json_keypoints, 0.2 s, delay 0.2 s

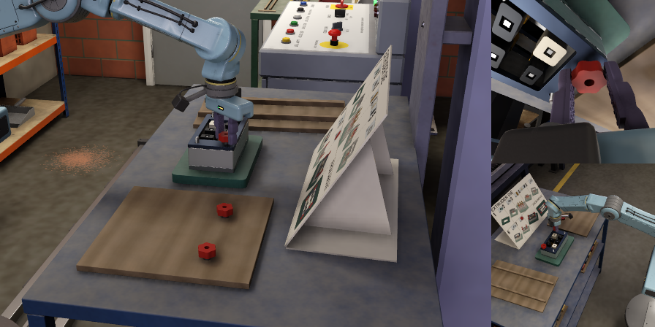R 760 49 100, 0 0 -100, 79 -61 0, 29. Base. Camera 1025 -1158 615, -16 89 -43, 98 18 0
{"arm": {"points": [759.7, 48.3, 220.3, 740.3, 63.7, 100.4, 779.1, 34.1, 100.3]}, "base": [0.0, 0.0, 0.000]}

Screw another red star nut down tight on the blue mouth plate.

{"arm": {"points": [770.2, 54.7, 220.3, 770.1, 65.1, 100.3, 771.2, 45.1, 100.2]}, "base": [0.0, 0.1, 0.000]}
